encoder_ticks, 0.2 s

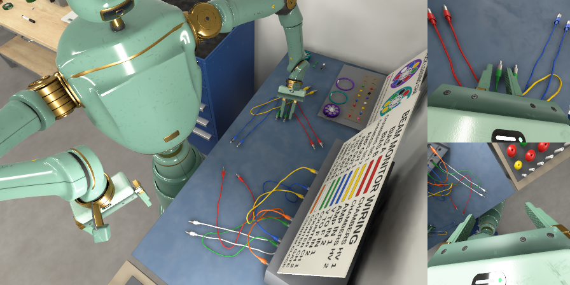R joints 120 48 -100 109 -109 115 -159, 419 -223 406, 0 0 -100, 0 -100 0, 110. L joints 46 86 -119 82 6 46 -169, 211 491 16, 37 -55 -75, -82 -57 0, 28. Torso joints 429. Base. Camera 749 -115 993, -52 23 -82, 55 83 -11
3410,2599,907,3284,813,3353,242,110,2574,3031,698,2981,2112,2574,130,28,429,0,0,2048

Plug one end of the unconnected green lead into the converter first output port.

3410,2599,907,3284,813,3353,242,110,2573,3031,698,2981,2113,2575,128,1,429,0,0,2048
